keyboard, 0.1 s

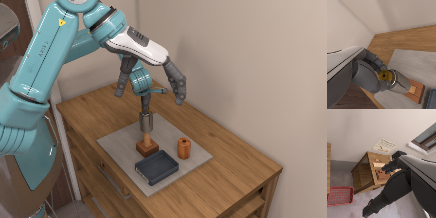R -31 332 515, 0 100 0, 99 0 -12, 96, tips 15 -12 123, 21 106 124, 4 106 125. L -79 755 1063, 0 100 0, 9 0 -100, 24, tips 14 -27 124, 24 -66 126, 6 -66 125. Base. Camera 1005, 0 58 81, 100 1 0

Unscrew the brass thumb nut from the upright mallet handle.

L> q1 thumb -1 4 1 index 1 -3 0 middle 0 -2 0
